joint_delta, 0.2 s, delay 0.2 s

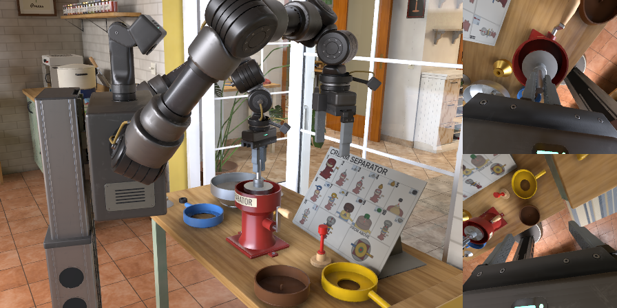R joints 152 31 -137 95 -81 49 136, 485 -344 424, 0 0 -100, 0 -100 0, 110. L joints 125 4 -108 109 -64 28 138, 437 22 259, 0 0 -100, -85 -53 0, 15. Torso joints 675. Base. Camera 28 -1229 678, 24 93 -28, 97 -25 0

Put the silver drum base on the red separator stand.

R500500500501500500501500 L480496495509504475510485 B500500500
